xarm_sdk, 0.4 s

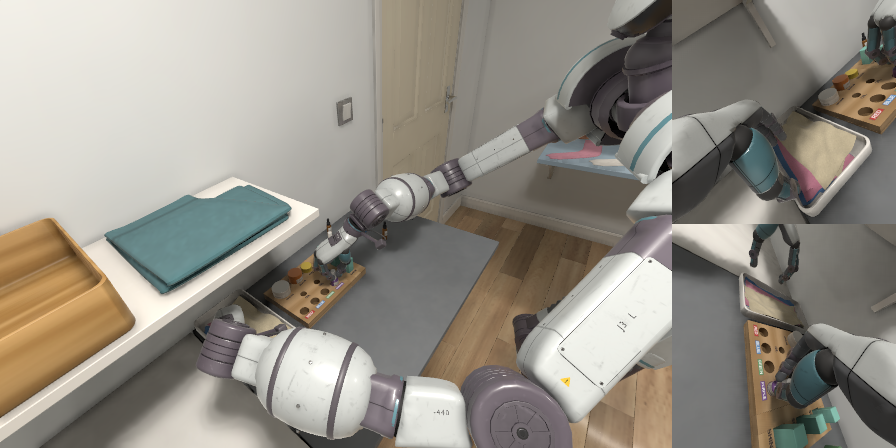R 735 82 77, 10 -15 -98, 87 50 1, 5, tips 22 42 153, 30 65 154, 5 70 155. L 885 377 95, 15 -14 -98, -71 67 -20, 74, tips 21 -10 153, 30 -105 155, 5 -105 154. Base. Camera 474 752 755, 27 -78 -57, -96 -27 -9
right.set_servo_cartesian([734.7, 82.1, 76.6, 179.3, 10.6, 119.7])
right.set_gripper_position(34)
right.move_thumb(21.8, 42.0, 153.4)
right.move_index(29.7, 64.9, 154.1)
right.move_middle(5.2, 69.5, 155.0)
left.set_servo_cartesian([885.1, 376.6, 95.0, -168.3, -0.2, -133.3])
left.set_gripper_position(531)
left.move_thumb(20.9, -10.4, 152.8)
left.move_index(29.9, -105.1, 154.7)
left.move_middle(5.4, -105.3, 154.1)
base.move(0.0, 0.0, 0.0)

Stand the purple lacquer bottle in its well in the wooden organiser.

right.set_servo_cartesian([734.8, 82.1, 77.3, 179.3, 10.6, 119.7])
right.set_gripper_position(61)
right.move_thumb(22.0, 40.0, 153.4)
right.move_index(29.7, 67.0, 154.0)
right.move_middle(5.0, 71.5, 154.8)
left.set_servo_cartesian([885.0, 376.5, 95.2, -168.3, -0.2, -133.3])
left.set_gripper_position(533)
left.move_thumb(20.9, -10.2, 152.8)
left.move_index(29.9, -105.3, 154.7)
left.move_middle(5.5, -105.5, 154.1)
base.move(0.0, -0.1, 0.0)
